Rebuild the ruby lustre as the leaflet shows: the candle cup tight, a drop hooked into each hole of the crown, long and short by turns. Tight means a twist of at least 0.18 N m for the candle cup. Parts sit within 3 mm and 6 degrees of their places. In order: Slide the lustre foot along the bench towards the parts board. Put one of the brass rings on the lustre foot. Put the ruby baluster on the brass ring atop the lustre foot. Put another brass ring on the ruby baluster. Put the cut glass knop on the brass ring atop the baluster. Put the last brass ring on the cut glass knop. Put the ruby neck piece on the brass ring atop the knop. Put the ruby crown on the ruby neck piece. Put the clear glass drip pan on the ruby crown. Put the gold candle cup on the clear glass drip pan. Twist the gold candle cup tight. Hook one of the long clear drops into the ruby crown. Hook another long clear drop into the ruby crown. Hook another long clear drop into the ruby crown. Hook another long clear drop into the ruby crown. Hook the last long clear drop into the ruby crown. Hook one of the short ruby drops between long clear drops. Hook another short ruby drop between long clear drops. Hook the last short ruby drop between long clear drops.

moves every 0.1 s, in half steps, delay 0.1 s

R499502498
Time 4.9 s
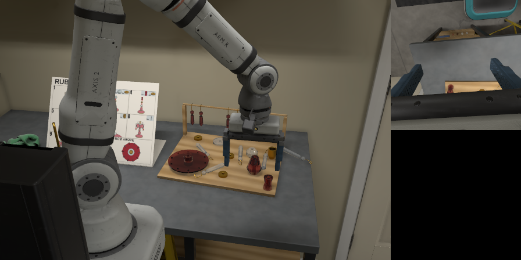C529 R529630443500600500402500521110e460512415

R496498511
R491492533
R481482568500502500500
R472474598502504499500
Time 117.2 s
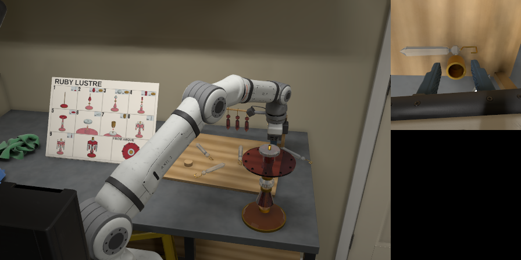C529 R564686542500600500519500598048e502601473

hold
R499500496500500500460
R499500496500500500460
R499500496500500500460
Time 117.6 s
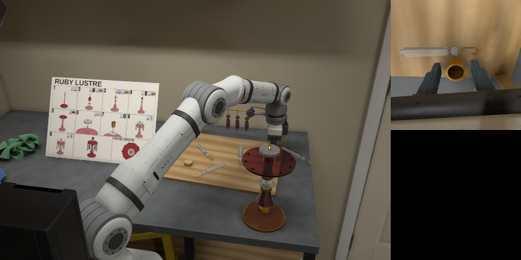C529 R564686542500600500519501598041e502601473

R497500497500500500460
hold
R497502497
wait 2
R496486493500496500500
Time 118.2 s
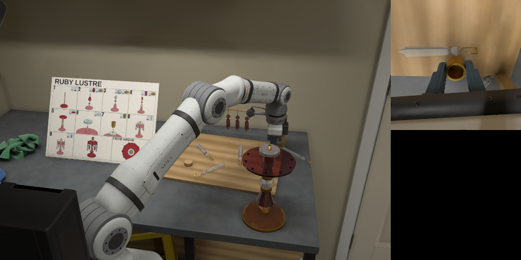C529 R564686542500600499519501598030e502602473

R495472488500488500500
R494462477502474499500
R490462466500460500500
R489458455500448500500
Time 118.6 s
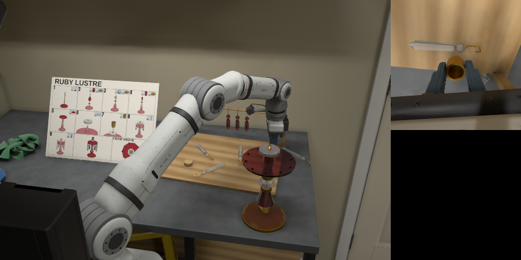C529 R563679538500600500502500600030e500595470

R486454449500438500500
R485450445500432500500
R485448445498430501500
R487450446498432501500
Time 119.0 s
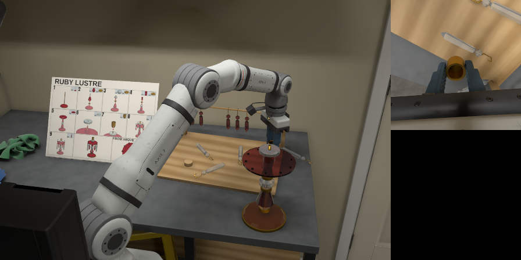C529 R561669528500600500457500590030e495583462

R487450446498432501500
R484450446498432501500
R485450445500430500500
R485450445500430500500
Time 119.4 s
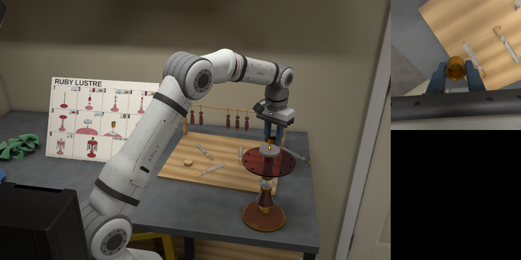C529 R558660519499600499423500564030e492576456

R487450446499430498500
R487450446497432500500
R487450446498432501500
R485450445498432501500
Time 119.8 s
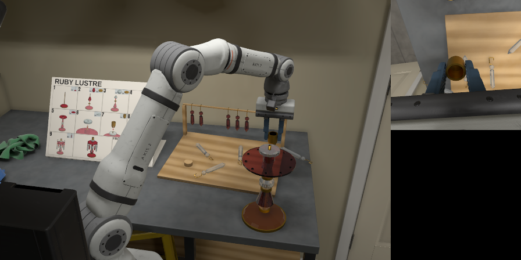C529 R555649507500600499401500514030e485566445

R485450445500430500500
R487450446499430498500
R487452446499430498500
R487454446500432500500
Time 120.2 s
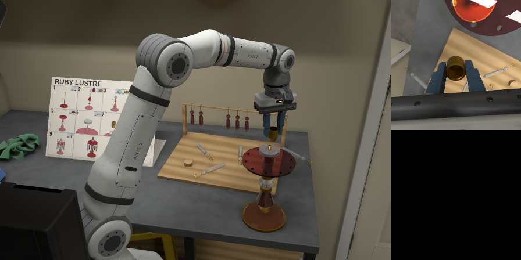C529 R553638496501600499407500464030e478560437

R487454446500432500500
R487456446500430500500
R484458446498428501500
R485458445498428501500
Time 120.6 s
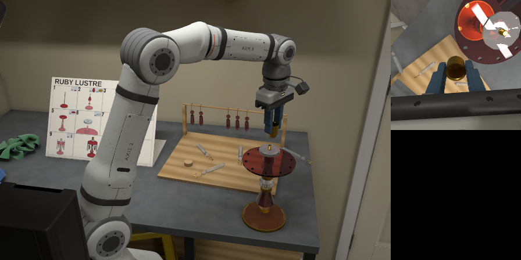C529 R550629486501600500435500424030e472556430

R487460446500430500500
R487462446500430500500
R485464447500430500500
R486468449500432500500
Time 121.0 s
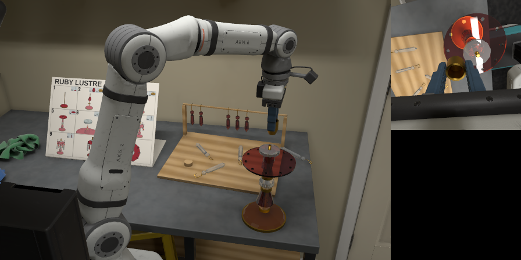C529 R547621475501600500480500402030e466553423

R487470453500438500500
R491478464498452501500
R494486474498468501500
R497494487
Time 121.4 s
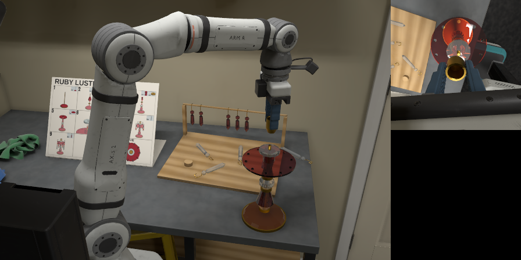C529 R545616468500600500515500401030e462551420

R499498493500496500500
hold
R500502497
R497504497
R499518496
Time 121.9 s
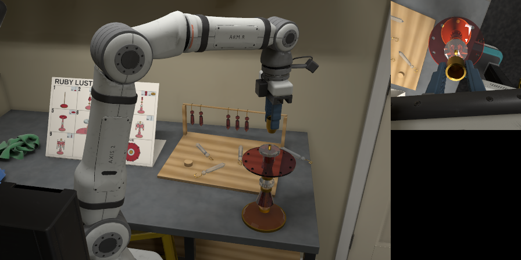C529 R545616468500600500517500401030e461551419

R499534496
R502542496
R500538497
R500522497
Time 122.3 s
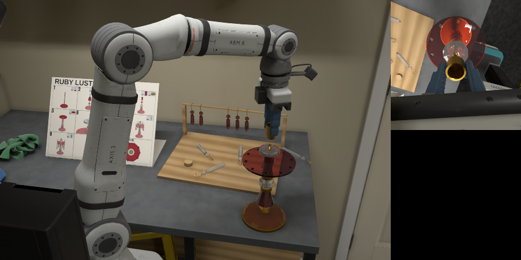C529 R545621468500600500517500401030e462551420

hold
R499500496
hold
hold
R502502496
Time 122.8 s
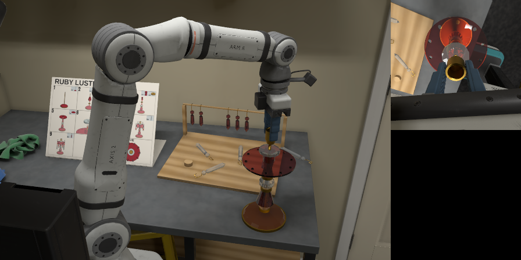C529 R545624468500600500517500401030e462551420

hold
R502506496
R500508497
R499512496
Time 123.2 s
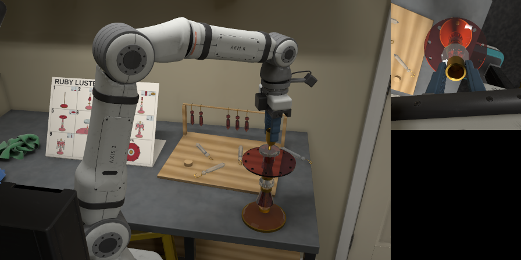C529 R545625467500600500517500401030e462551420

R499512496
R500510497
R500512497
R499502498
hold
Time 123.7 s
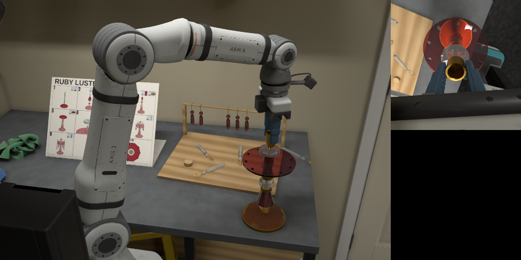C529 R545626467500600500517500401030e463551420

hold
hold
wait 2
R502498496
R502494496
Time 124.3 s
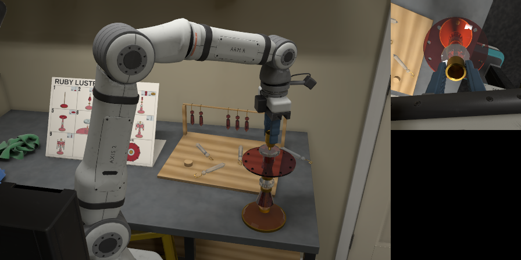C529 R545626468500600500517500401030e463552420

R502492496
R502492496
hold
R500502497
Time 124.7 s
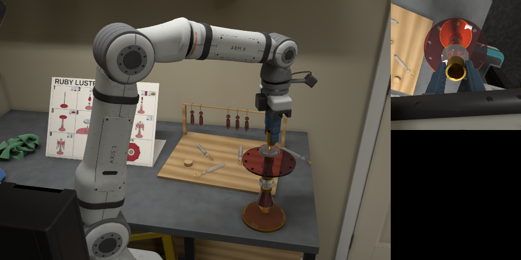C529 R546624467500600500517500401030e463552420

R500508497
R500510497
R500510497
R499510496
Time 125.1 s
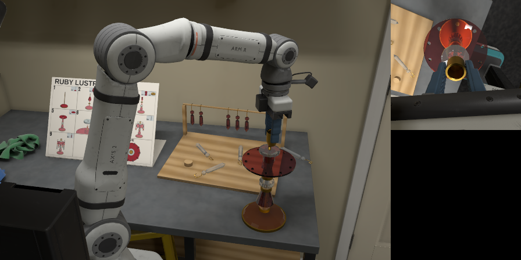C529 R546626467500600500517500401030e463552420

R497512497
R499502498
hold
hold
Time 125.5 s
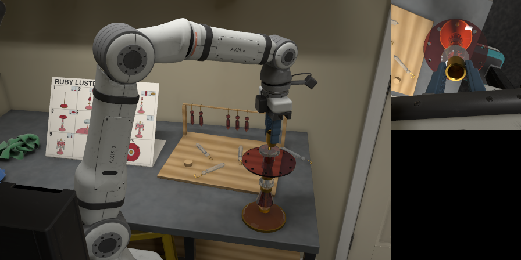C529 R546626468500600500517500401030e463552420

hold
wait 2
R499500496
R498498494
R496494495
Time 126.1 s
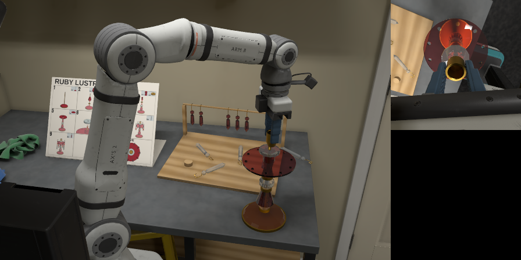C529 R546626467500600500517500401030e463552420

R495492497
R496494498
R497500497
R499506496
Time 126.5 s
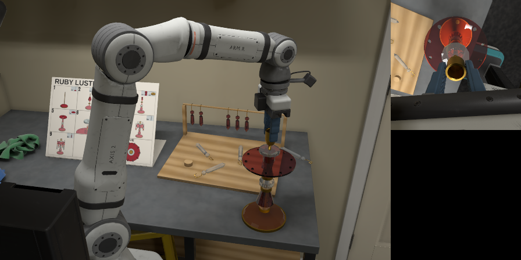C529 R545625467500600500517500401030e462551420

R499510496
R500512497
R500512497
R500510497
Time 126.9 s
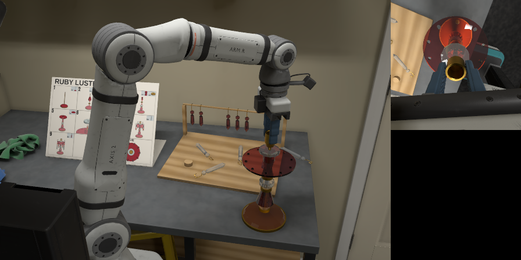C529 R545627468500600500517500401030e462551420

R499510496
R499510496
hold
R499500496
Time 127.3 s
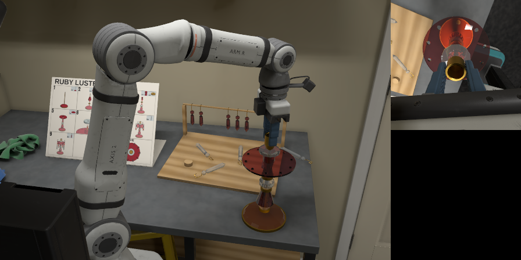C529 R545628468500600500517500401030e462551420

hold
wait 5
R501502494501516502500
R501504494501540502500
R501504494500566500500
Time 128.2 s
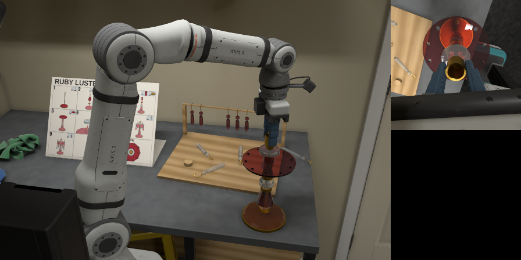C529 R545628468500600500504500400030e463551420

R501504494500586500500
R501504494501596502500
R499504493501600502500
R499504493501600502500
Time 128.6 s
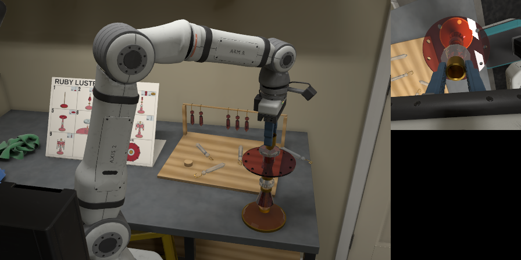C529 R545628468500600500444500417030e463551420

R499504493500600500500
R501504494500600500500
R499502493500600500500
R499502493501600502500
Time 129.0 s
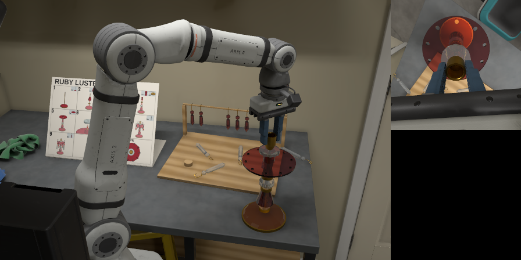C529 R545628468500600500404500474030e463552420

R499502493501588502500
R499502496500562500500
R499502496500542500500
R499502496500534500500
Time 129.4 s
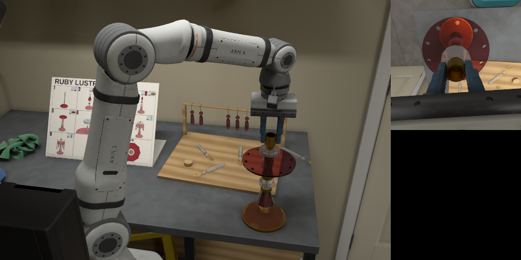C529 R545628467500600500402500521028e463552420

R499502496500534500500
R499502496500534500500
R499502496500532500500
R499502496500532500500
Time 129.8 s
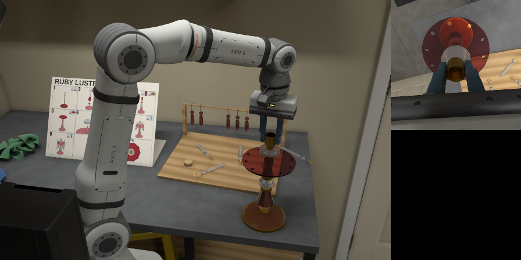C529 R545628467500600500410500544028e463552420

R499502496500532500500
R499502496500534500500
R499502496500534500500
R499502496500532500500
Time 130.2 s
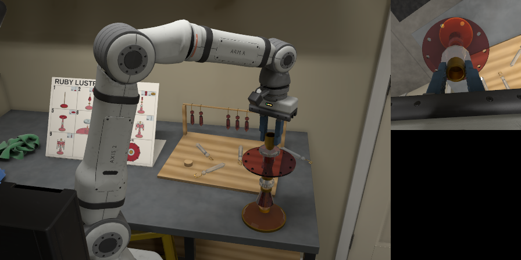C529 R545628468500600500423500564028e463552420

R499502496500532500500
R499500496500534500500
R499500496500534500500
R499502496500532500500
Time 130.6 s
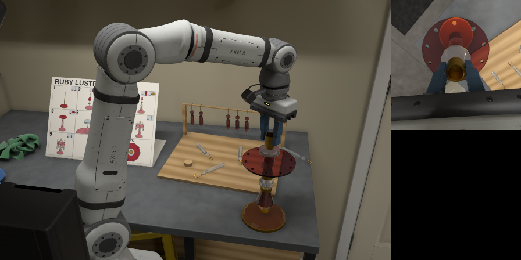C529 R545628468500600500440500580028e463552420

R499502496500532500500
R499500496500532500500
R499502496500532500500
R501502494500534500500
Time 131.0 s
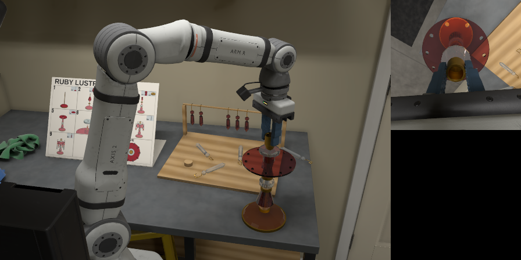C529 R545628468500600500460500592028e463552420

R501500494500536500500
R501500494500554500500
R501502494500578500500
R501500494500594500500
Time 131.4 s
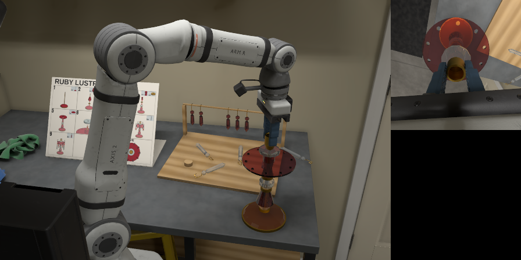C529 R545628468500600499498501600028e463552420

R501500494500600500500
R499500493500592500500
R499500493500568500500
R499502493500546500500
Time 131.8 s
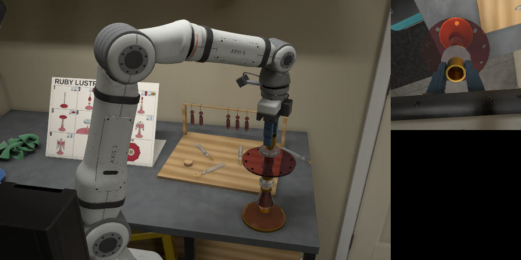C529 R545628468500600500556501583028e463552420

R501500494500536500500
R501500494500534500500
R499500493500532500500
R499500493500532500500
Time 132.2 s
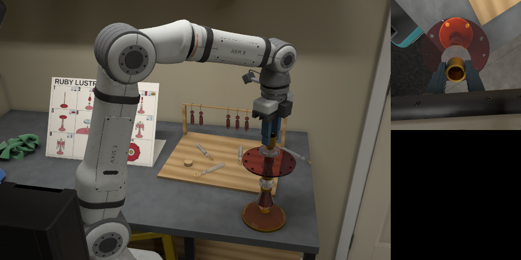C529 R545628468499600500575501566028e463552420

R499500493500532500500
R499500493500534500500
R499500493500534500500
R499500493500532500500
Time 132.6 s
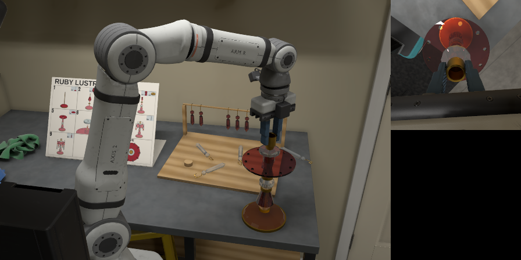C529 R545628468499600500588501547028e463552420

R499500496500532500500
R499500496500532500500
R499500493500534500500
R499500493502546499500
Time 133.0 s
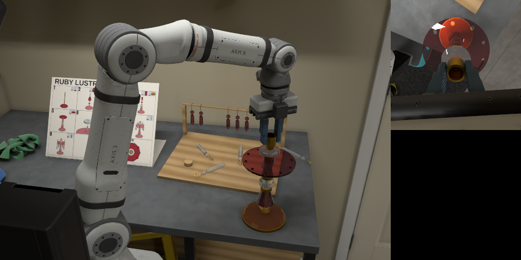C529 R545628468499600500597501525028e463552420

R499500493500570500500
R498500494500590500500
R498500494500598500500
R498500494500596500500
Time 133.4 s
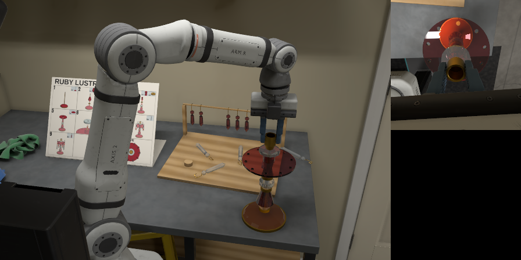C529 R545628468500600500595500468028e463552420

R497500497500492500500
hold
hold
hold
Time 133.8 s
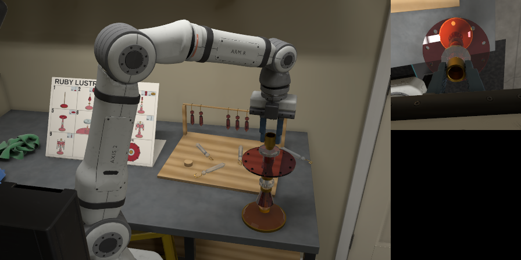C529 R545628468499600500596500471028e463552420

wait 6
R497500497500500500500
hold
hold
hold
hold
R497500497500500500514
R497500497500500500512
hold
hold
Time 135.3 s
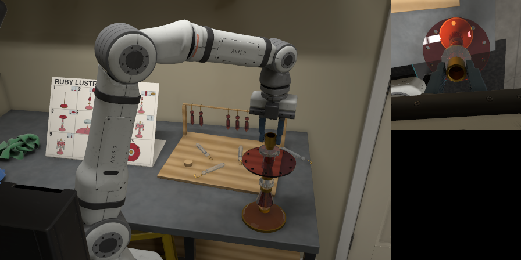C529 R545628468499600500596501470040e463552420

R500502497
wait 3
R502502496
R502500496502494499500
R501500494502476499500
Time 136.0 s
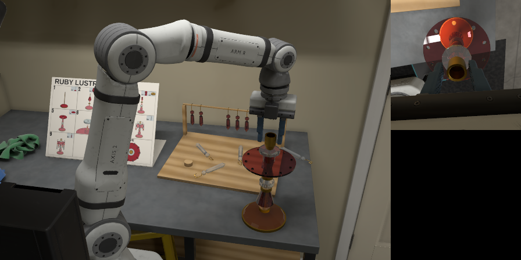C529 R545628468499600500596500471040e463552420

R499500496500454500500
R500502497500424500500
R500502497500400500500
R499502496500390500500
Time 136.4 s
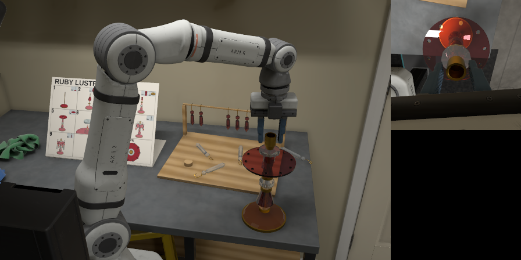C529 R545628468500600500599500511040e463552420

R499502496500388500500
R500502497501388502500
R500502497501388502500
R500500497500388500500
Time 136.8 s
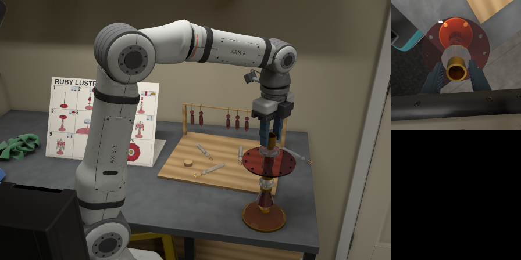C529 R545628468499600500561500579040e463552420

R500500497500388500500
R500502497500388500500
R499502496500388500500
R499502496500388500500
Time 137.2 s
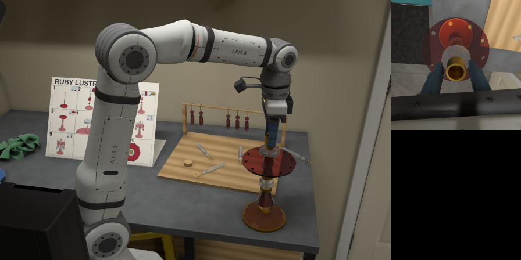C529 R545628468499600500486500599040e463552420

R499500496500388500500
R500502497500388500500
R500502497500388500500
R500502497500388500500
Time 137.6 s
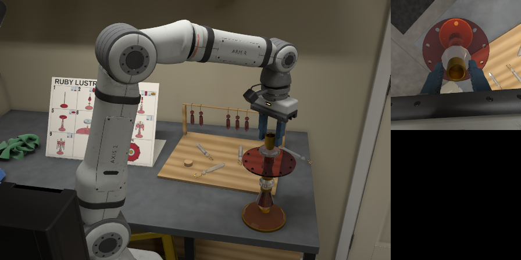C529 R545628467499600499419500559040e463552421

R500502497500386500500
R500500497500386500500
R500500497500388500500
R500500497500388500500
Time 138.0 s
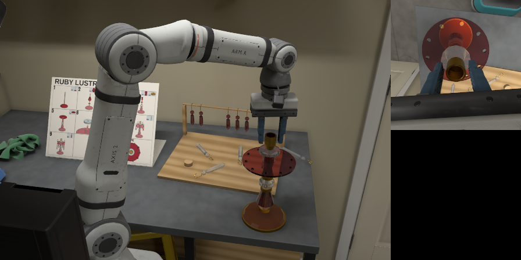C529 R545628467499600499402499482040e463552421

R500502497501388502500
R497502497501388502500
R499502496500388500500
R500502497502388499500
